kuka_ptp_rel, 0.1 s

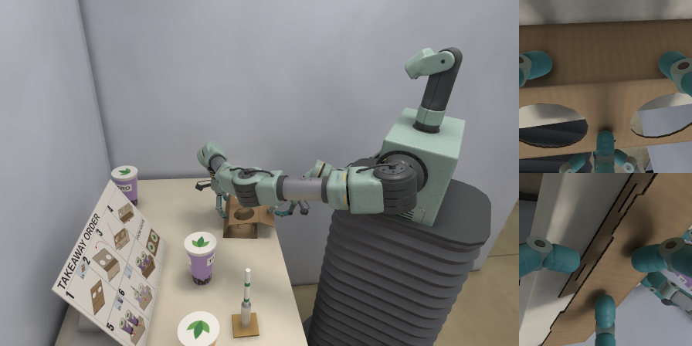R joints 27 21 -58 124 39 -95 65, 457 11 860, 61 39 -70, 59 37 72, 45, tips 0 -30 132, 26 15 133, -27 15 132. L joints 74 14 -82 51 126 -102 -142, 584 79 868, -21 -25 -95, 87 -48 -6, 95, tips 0 55 147, 48 -28 147, -49 -28 147. Torso joints 402. Base. Camera -7 986 1677, 40 -75 -52, -87 -50 5

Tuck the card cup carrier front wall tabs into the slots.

R: PTP_REL {A1 1.12, A2 -0.73, A3 0.44, A4 -0.89, A5 5.98, A6 -5.56, A7 2.57}
R: GRIP(44.8)
L: GRIP(92.4)
